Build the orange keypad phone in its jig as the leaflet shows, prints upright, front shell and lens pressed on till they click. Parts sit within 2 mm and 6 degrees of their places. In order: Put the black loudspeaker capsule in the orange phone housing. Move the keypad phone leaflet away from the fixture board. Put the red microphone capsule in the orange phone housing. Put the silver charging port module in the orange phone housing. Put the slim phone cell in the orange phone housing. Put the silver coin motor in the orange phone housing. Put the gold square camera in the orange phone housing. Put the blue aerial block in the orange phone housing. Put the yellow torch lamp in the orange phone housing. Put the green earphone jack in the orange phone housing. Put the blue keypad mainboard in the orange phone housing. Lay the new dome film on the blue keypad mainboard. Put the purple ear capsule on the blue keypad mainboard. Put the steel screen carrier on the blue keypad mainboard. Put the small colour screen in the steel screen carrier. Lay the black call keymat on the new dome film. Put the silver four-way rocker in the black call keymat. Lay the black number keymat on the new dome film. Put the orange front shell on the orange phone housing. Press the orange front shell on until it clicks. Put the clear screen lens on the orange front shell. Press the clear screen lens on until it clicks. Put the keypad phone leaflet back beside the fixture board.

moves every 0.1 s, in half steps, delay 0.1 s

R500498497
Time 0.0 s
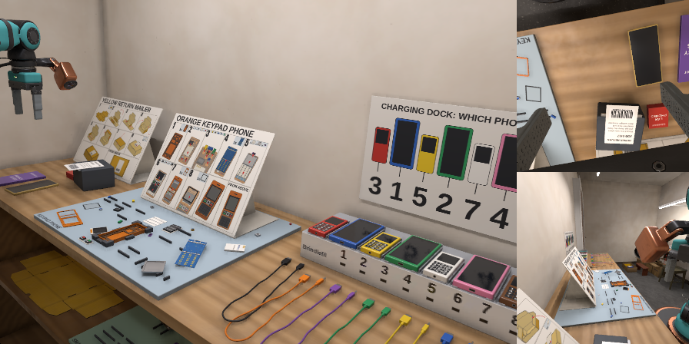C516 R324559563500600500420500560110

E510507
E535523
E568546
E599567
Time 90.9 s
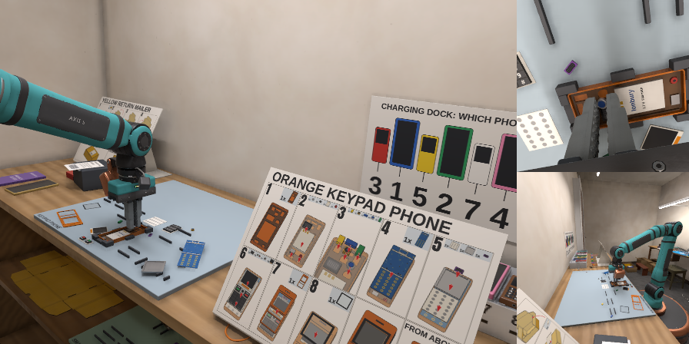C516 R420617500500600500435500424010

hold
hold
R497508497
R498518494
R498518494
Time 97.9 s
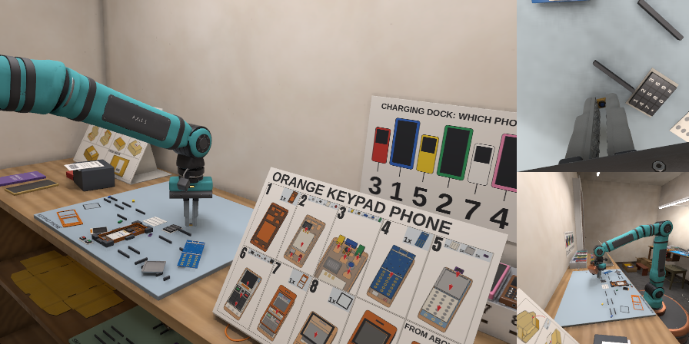C516 R455617510500600500401500484008

R389466483500576500500
R379482483500596500500
R379498483500602500500
R386512483500596502500
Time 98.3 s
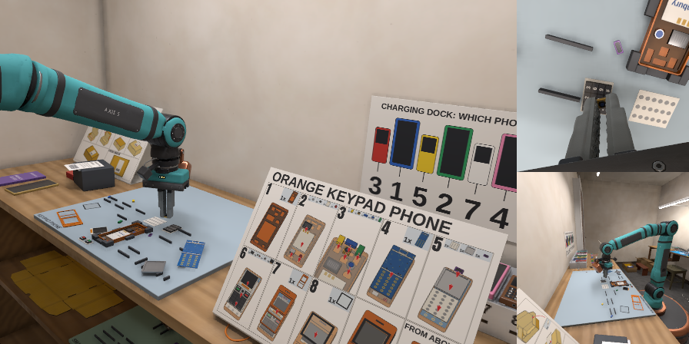C516 R438612508501600500404501528008

R405524486501572502500
R428528489501546502500
R457524493500524500500
hold
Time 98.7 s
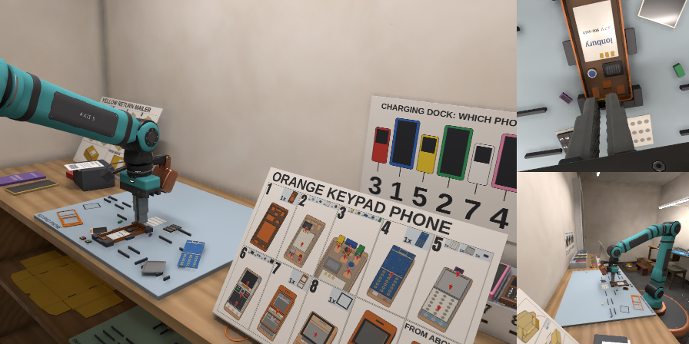C516 R423616506500600500422500563008

hold
R499498498501500502500
hold
hold
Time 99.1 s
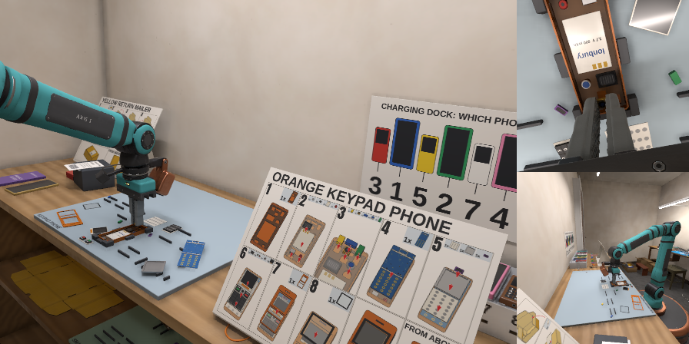C516 R421617506500600500424500565008

hold
R497510500
R496520498
R496520498
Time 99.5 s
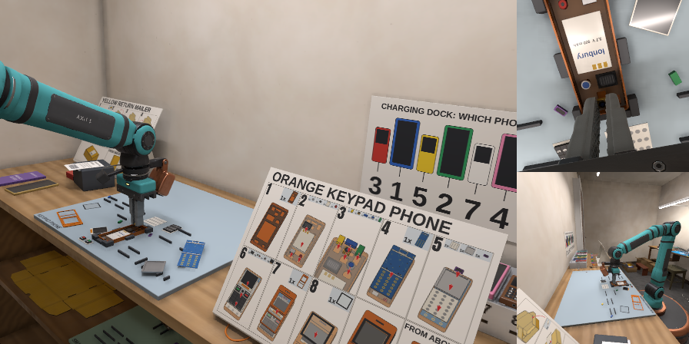C516 R421618506500600500424500565008

R497512500
hold
R499500498500500500504
hold
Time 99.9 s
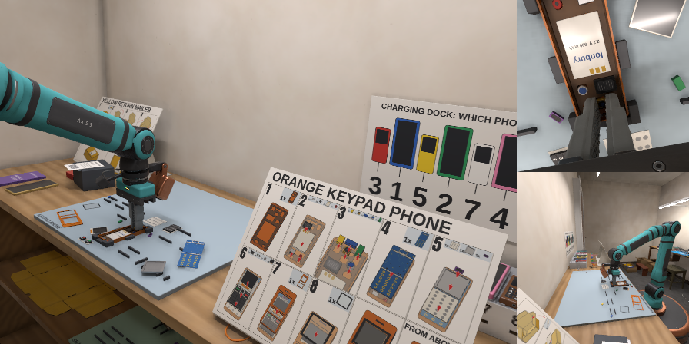C516 R421621506500600500424500565008

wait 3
R500498497
R502498496
R503498497
R503498497
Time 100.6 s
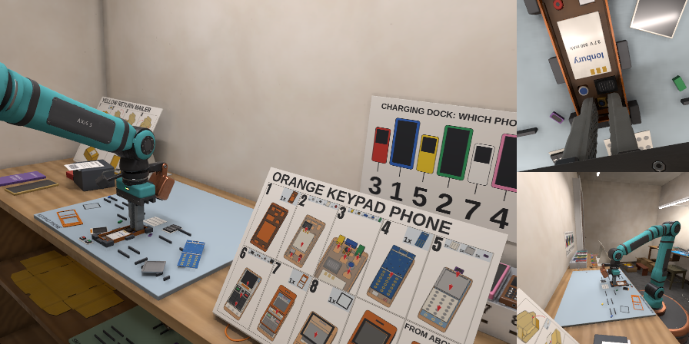C516 R421621506500600500424500565012

hold
R503498497
hold
hold
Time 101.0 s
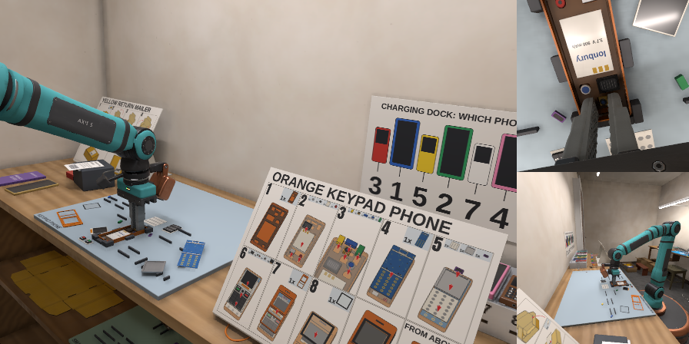C516 R421621505500600500424500565012

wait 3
R497498500
R497496500
R497492500
R499488498
